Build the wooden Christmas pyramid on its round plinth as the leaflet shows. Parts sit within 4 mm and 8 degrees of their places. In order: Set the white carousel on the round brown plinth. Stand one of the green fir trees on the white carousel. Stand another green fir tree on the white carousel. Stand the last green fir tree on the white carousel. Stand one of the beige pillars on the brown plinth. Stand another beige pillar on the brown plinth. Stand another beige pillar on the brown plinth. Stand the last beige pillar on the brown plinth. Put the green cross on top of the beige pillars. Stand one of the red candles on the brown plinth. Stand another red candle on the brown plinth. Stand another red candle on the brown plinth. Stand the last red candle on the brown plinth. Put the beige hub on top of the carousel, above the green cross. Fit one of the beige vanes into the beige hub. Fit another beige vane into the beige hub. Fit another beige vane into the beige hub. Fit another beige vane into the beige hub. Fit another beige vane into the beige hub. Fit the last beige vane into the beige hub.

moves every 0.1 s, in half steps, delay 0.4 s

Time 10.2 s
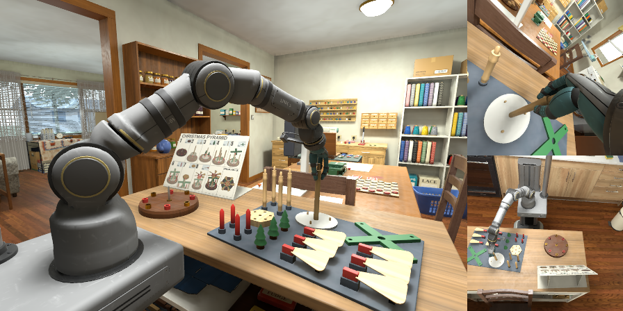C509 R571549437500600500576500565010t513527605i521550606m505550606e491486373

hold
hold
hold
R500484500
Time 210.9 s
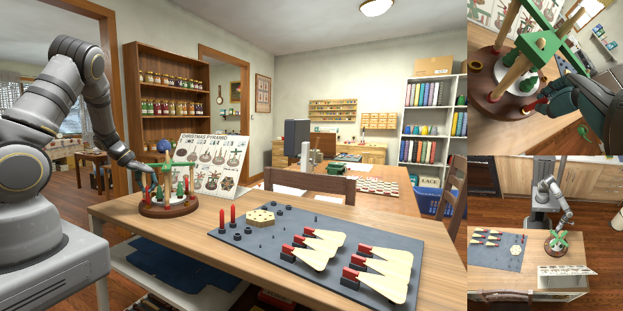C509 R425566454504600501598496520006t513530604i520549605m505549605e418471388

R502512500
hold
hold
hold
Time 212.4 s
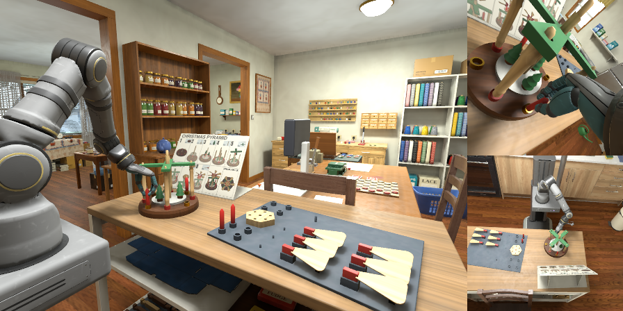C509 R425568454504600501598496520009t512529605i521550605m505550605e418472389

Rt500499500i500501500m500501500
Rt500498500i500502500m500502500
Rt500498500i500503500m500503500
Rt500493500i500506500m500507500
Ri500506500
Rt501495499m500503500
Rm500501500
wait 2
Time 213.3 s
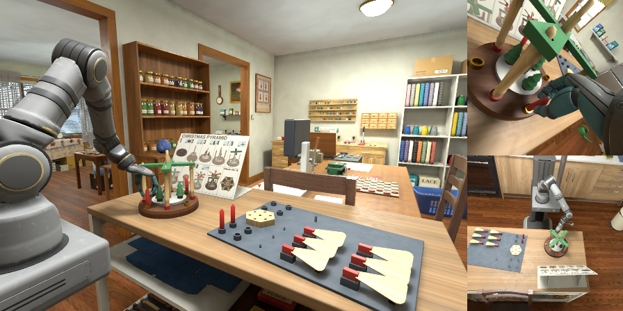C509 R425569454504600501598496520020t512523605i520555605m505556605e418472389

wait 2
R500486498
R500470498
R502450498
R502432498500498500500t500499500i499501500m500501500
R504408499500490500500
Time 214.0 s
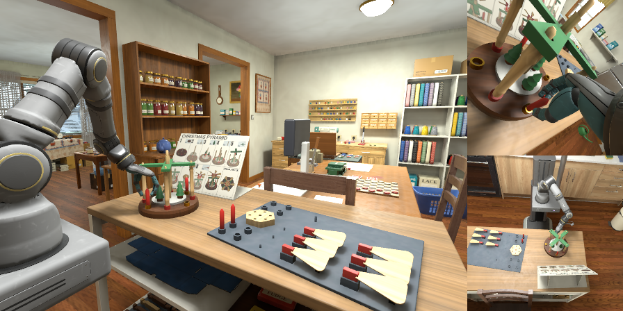C509 R425569454504600501598496520024t513521604i521557606m505557605e418472389

R507388495500478500500m500501500
R518386491500466502500
R529398485500458502500
R547420477498454502500
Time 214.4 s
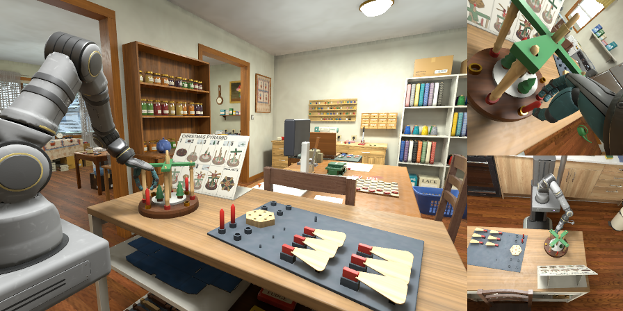C509 R425560454504600502598496521024t513521604i520558606m505558605e416467383

R563442468498452502500
R577468460498452502500
R586492458500450502500
R588512456500450500500
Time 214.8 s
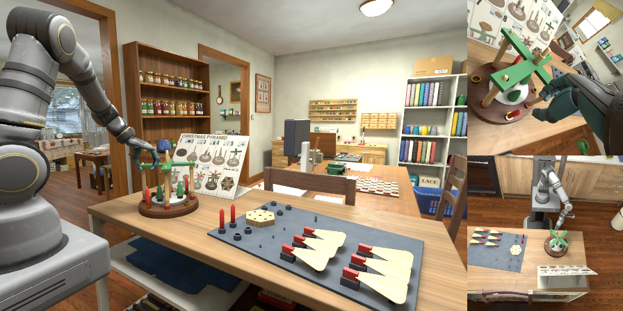C509 R428542453503600502592497539025t513520604i520558606m505558605e408460367

R586524456500450500500
R582532457500454500500
R579534461498454500500
R577536462498456500500
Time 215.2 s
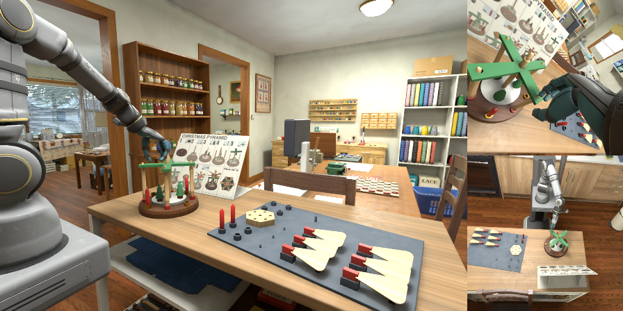C509 R442537445500600502575499566025t513520604i520558606m505558605e401459357

R575536462498456498500
R575536462498456500500
R579536461500454500500
R581536461500452500500
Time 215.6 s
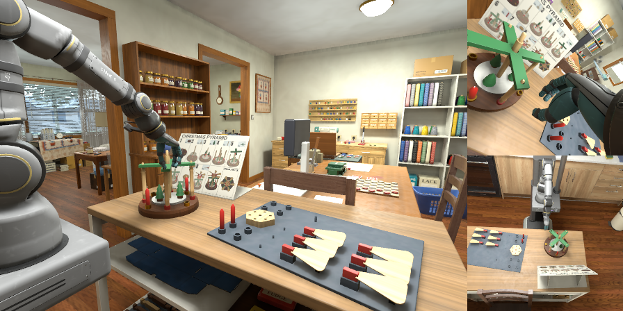C509 R454542439500600501557499582025t513520604i520558606m505558605e405459357

R583538461500450498500
R583538459500450498500
R583540459500450498500
R586540456500454500500
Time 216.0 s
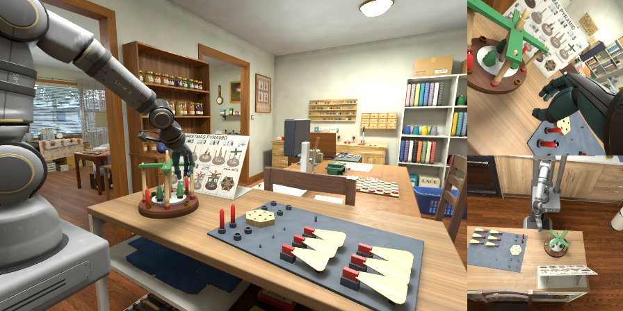C509 R468549431499600500532500595025t513520604i520558606m505558605e414460362

R586542456498460500500
R578538458498472500500
R562532467500484500500
R539522479
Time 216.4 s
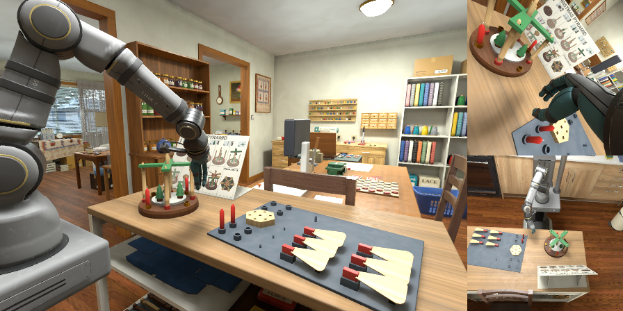C509 R480555425500600500507500600025t513520604i520558606m505558605e428465367

R520516490500498498500
R507510497
R502508500
hold
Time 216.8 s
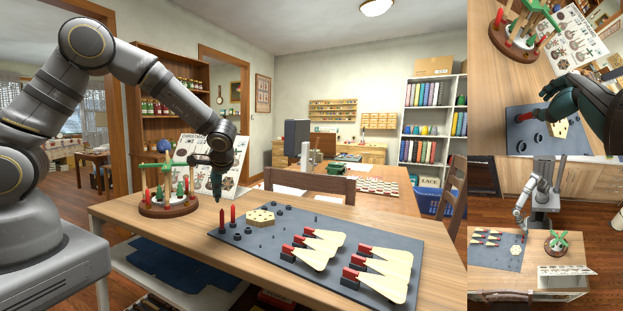C509 R493561418499600500490500600025t513520604i520558606m505558605e439471369

hold
hold
R500500500
hold
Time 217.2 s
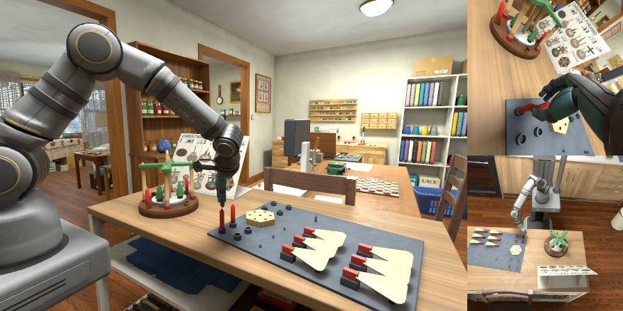C509 R494563418500600500490500600025t513520604i520558606m505558605e440472369

hold
R500500500
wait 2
R500512502
R499524504
R499538504
R500542502
R500542500
R500534500
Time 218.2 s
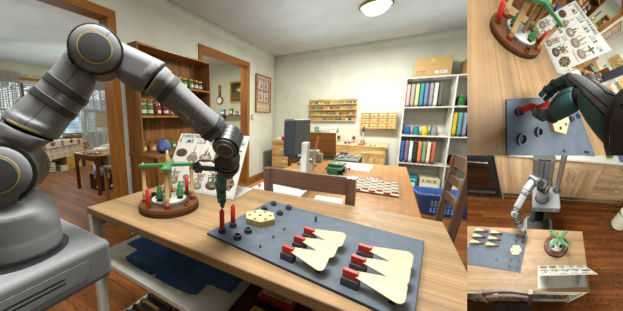C509 R494564418500600500490500600025t513520604i520558606m505558605e440473370

R500520500
hold
R500502500
hold
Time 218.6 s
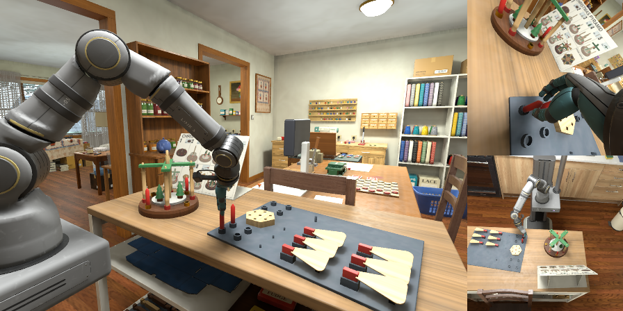C509 R494572418500600500490500600025t513520604i520558606m505558605e443475370

Rt500504500i500494500m500495500
hold
Rt500504500i500494500m500495500
Rt500504500i500494500m500495500
Ri500494500m500495500
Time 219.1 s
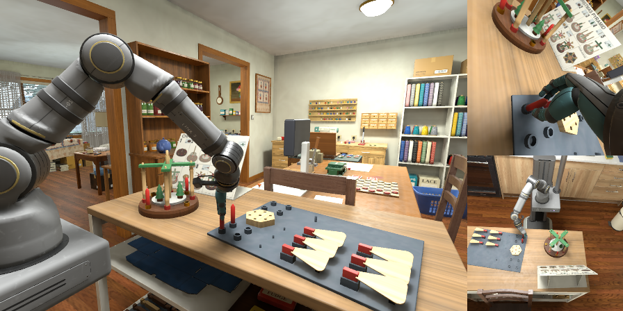C509 R494573418500600500490500600024t513521604i520557606m505558605e444476370

Rt500503500i500494500m500495500
Rt500504501i500493500m500495500
Rt500499500i500498499m500495500
hold
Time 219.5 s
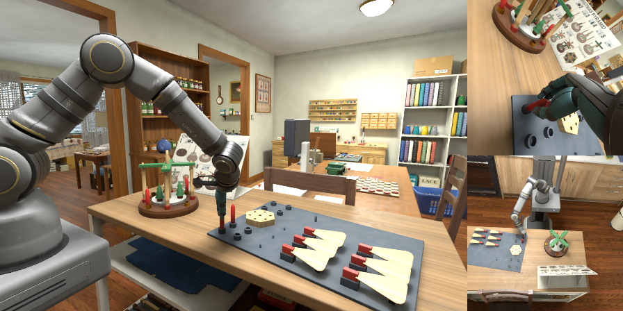C509 R494573418500600500490500600012t513526604i520550606m505551605e444476370

Rt500506498i499495498m500498499
Rt501512497i499494499m500498498
Rt501511497i499495499m500499498
Rt501509498
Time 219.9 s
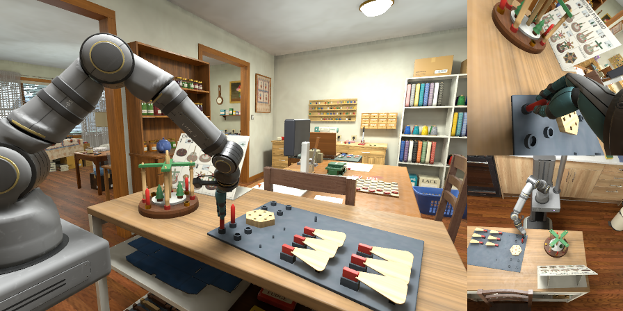C509 R494573418500600500490500600009t513524605i520546606m505546606e444476370

Ri499495498m499497498
hold
hold
R500486500t501509498
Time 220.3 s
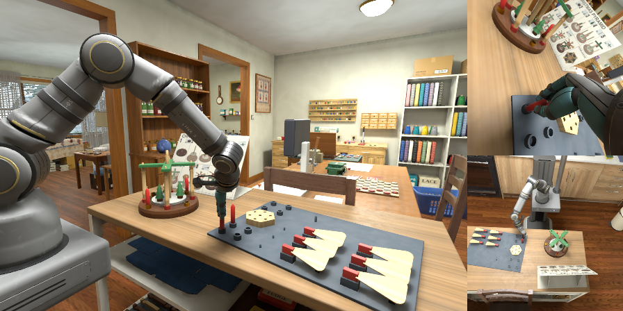C509 R494573418500600500490500600007t512527604i520546606m506547605e444476370

R500472502
R494456509i498494498
R484448521m500496499
R462452546500502500500t502509497
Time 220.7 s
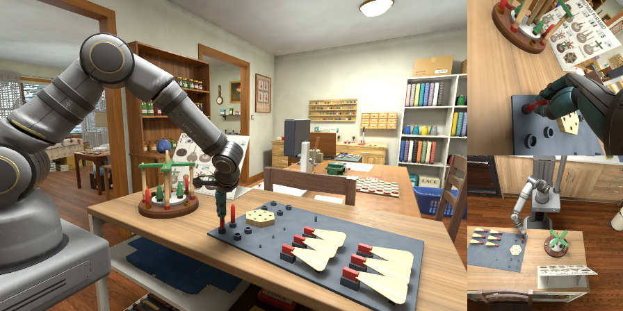C509 R494572418500600500490500600007t512527605i521546606m505547605e444476370

R444462568500506500500
R430476588502510500500
R422484597502512500500m500496498
R419492598504512501500t501510497
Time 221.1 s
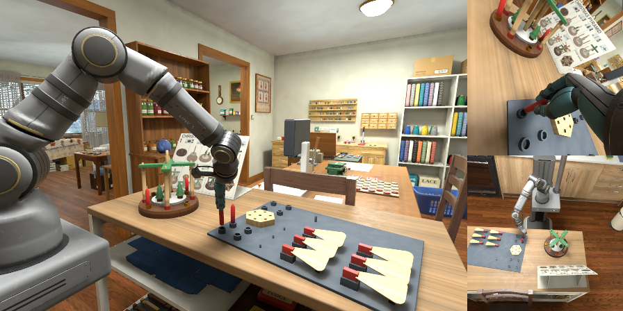C509 R492565421500600500490500600006t512527605i520546606m505547605e439472370

R417494598504510501500
R419496598504510501500i499493497
R419498598502510500500
R425498591502510500500
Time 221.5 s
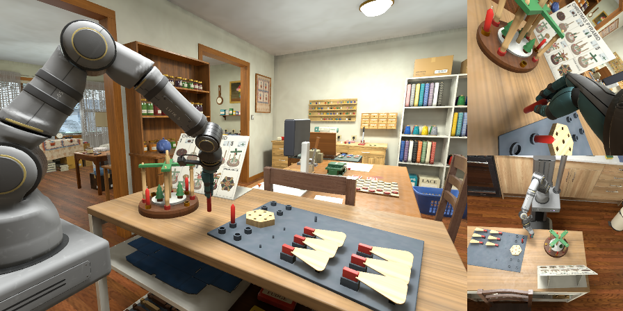C509 R479562436500600501497499600006t513527604i520546606m505547605e432469373

R435500581502508500500
R451498560
R467500542
R481502523
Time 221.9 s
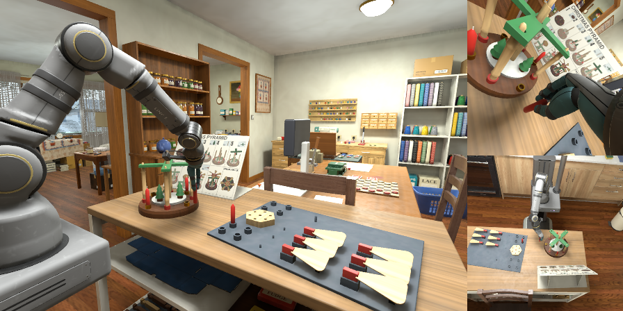C509 R464561455500600502503498600006t513527604i521545605m505547605e428469378

R492506509
R498508502
R502506498
R502504498
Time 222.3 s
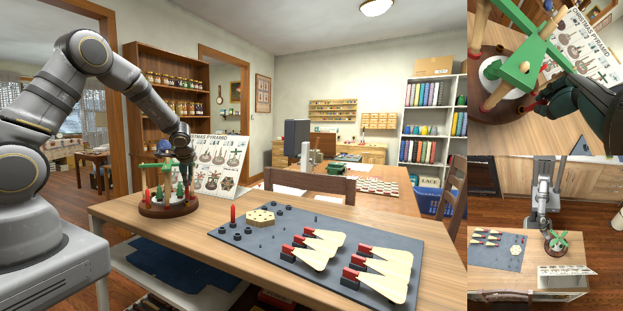C509 R459561462500600503505497600006t513527604i521545605m505547605e426470381

hold
hold
hold
hold
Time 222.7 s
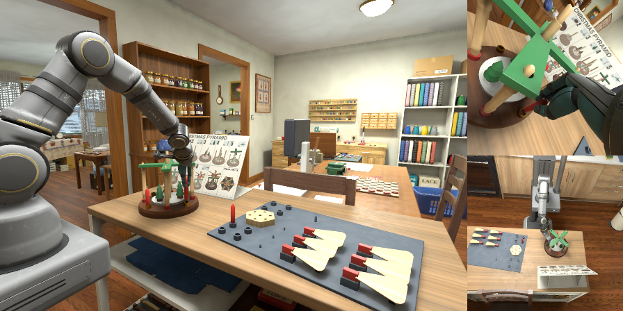C509 R458562462500600503505497600006t513527604i521545605m505547605e426470382

hold
R502502500498502500500
R504506501496504497500
R504510499495504497500
R502512498
R502512498
R500512500
R500512500
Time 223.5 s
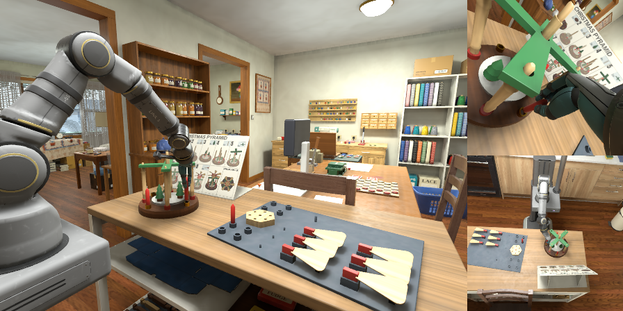C509 R459563462501600502506498600006t513527604i521545605m505547605e426470382

R500512500
R502514500
R502514500
R502514500
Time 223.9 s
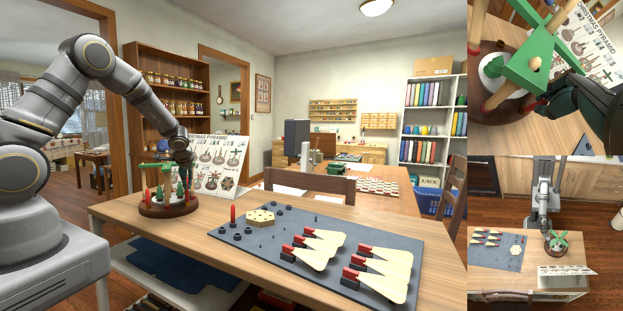C509 R459565462501600500506500600006t513527604i521545605m505547605e426471383

R500516500t502511497i497494498
R500514498
hold
hold
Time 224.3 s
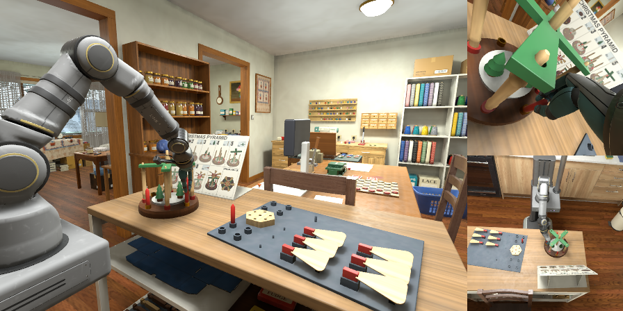C509 R459567462501600500507500600006t513527604i521544605m505547605e427472384

hold
R502500500
hold
hold
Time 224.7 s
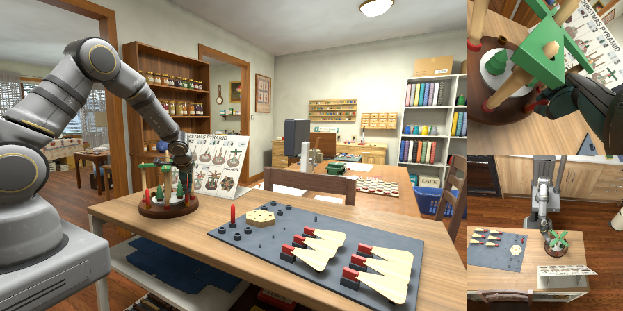C509 R459569462501600500506500600006t513527604i520545606m505547605e428472384

hold
R502500500
hold
hold
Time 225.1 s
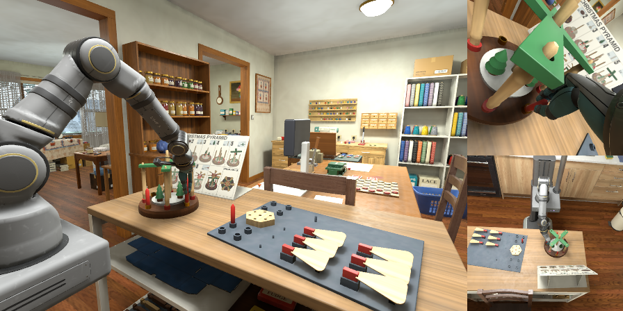C509 R459569462501600500506500600006t513527604i520545606m505547605e428472384

hold
Rt502510497
Rt501505499i499497499m500498499
Rt500499500i500501500m500501500
hold
Rt500498500i500502500m500502500
Rt500498500i500502500m500502500
Rt500497500i500503500m500504500
Rt500494500i499511499m500508500
Rt500496500i500509499
Rt500499500
hold
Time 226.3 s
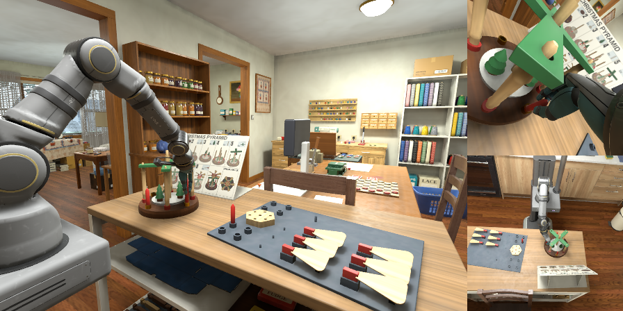C509 R459569462501600500506500600013t513524605i520549606m505550605e428472384

hold
R500498500
R500488500
R500474500
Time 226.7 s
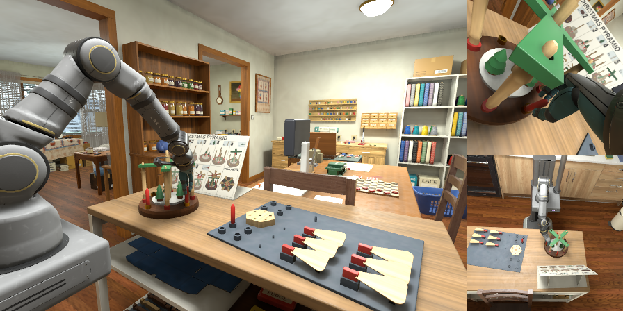C509 R459569462501600500507500600023t513521605i520558605m505557605e428472384

R502456498
R507444495t500498500i500501500m500502500
R531444476500506500500
R560454455500512500500t500499500
R587474434500520502500
R599492424500524502500
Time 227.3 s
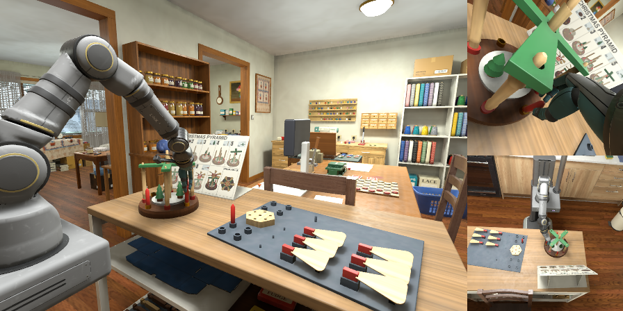C509 R459564462501600500507500600023t513522605i520558605m505557605e425470382

R606506419500526502500
R606514417500528500500
R606518417500528500500
R604518419500528500500
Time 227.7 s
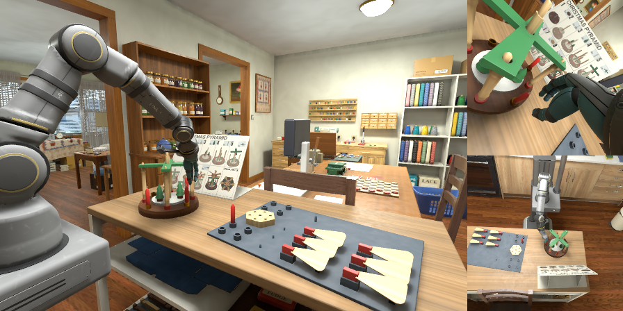C509 R471557452501600500516500599026t512520605i520558605m505559605e425468377

R596516425500524502500
R587514434500520502500
R567510450498514500500
R546508464
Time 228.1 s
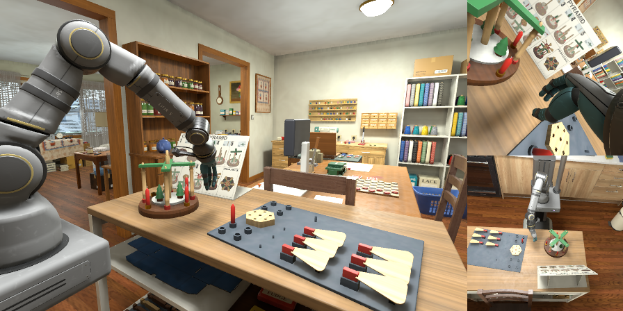C509 R487559440501600500530500596026t512520605i520558605m505559605e431469374

R524508482
R512508492
R502508498
R500506500
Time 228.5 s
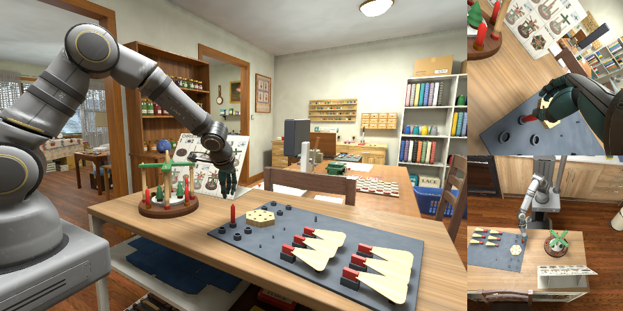C509 R501562429500600500540500591026t512520605i520558605m505559605e436471373

hold
R500502500
hold
hold
